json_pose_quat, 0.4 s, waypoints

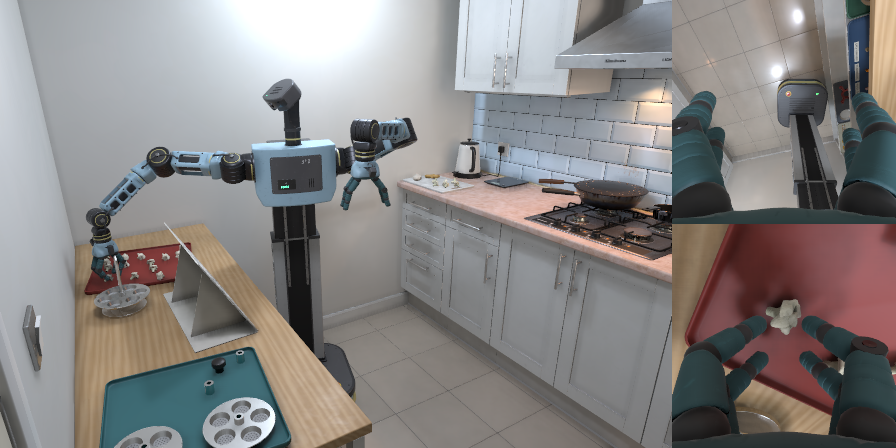R 118 -726 40, 0 1 -100, -68 73 0, 29, tips 19 -22 131, 19 23 131, -19 23 131, -19 -23 131. L 514 161 357, 0 0 -100, 0 -100 0, 112, tips 19 66 131, 19 -66 131, -19 -66 131, -19 66 131. Base. Camera 1818 -190 760, -93 18 -33, 20 98 -3
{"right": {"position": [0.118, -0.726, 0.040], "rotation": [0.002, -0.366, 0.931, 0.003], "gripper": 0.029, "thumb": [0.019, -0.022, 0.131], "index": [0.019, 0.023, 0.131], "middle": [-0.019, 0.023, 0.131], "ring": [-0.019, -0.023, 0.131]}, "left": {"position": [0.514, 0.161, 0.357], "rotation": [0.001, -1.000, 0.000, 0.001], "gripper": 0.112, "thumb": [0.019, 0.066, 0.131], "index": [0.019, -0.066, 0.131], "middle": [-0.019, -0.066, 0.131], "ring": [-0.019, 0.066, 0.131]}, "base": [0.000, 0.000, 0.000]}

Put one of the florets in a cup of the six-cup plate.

{"right": {"position": [0.118, -0.726, 0.031], "rotation": [0.001, -0.366, 0.931, 0.000], "gripper": 0.018, "thumb": [0.019, -0.019, 0.131], "index": [0.019, 0.018, 0.131], "middle": [-0.019, 0.017, 0.131], "ring": [-0.019, -0.018, 0.131]}, "left": {"position": [0.513, 0.162, 0.357]}}
